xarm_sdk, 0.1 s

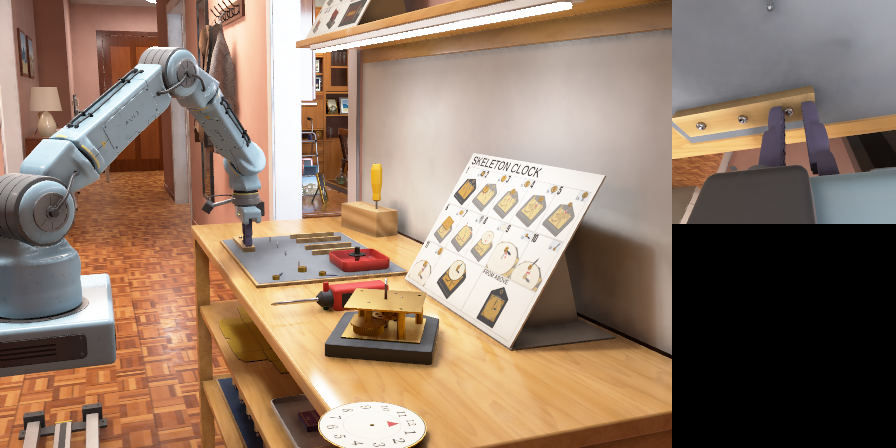R 509 384 34, 1 0 -100, -1 -100 0, 16. Base. Camera 171 -1254 387, 32 93 -19, 94 -33 0
arm.set_servo_cartesian([509.3, 383.7, 33.9, -179.9, -0.4, -0.5])
arm.set_gripper_position(189)
base.move(0.0, 0.0, 0.0)

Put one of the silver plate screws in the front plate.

arm.set_servo_cartesian([509.3, 383.7, 32.9, -179.9, -0.4, -0.5])
arm.set_gripper_position(0)
